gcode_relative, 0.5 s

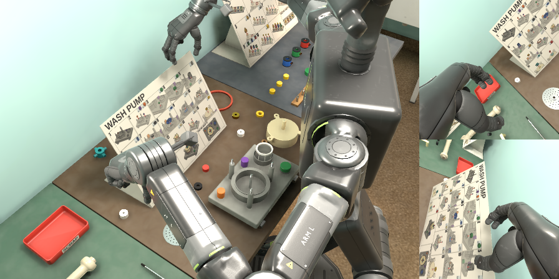R 424 -248 1143, 0 1 -100, 76 65 1, 60, tips 15 9 124, 24 85 125, 6 84 125, -9 40 66, -21 39 59. L 423 250 1142, 0 0 -100, -77 64 0, 62, tips 15 -8 124, 24 -85 125, 6 -86 125, -10 -40 66, -21 -39 59. Base. Camera 167 816 1927, 11 -68 -72, -98 -17 1

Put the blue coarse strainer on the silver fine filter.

T1 G91 G1 X-0.1 Y-0.1 Z0.1 A0.0 B0.0 C0.0 S60.2
T2 G91 G1 X0.0 Y0.4 Z-0.1 A0.0 B0.0 C0.0 S62.8
M100 (base) 2.8 -6.5 4.9
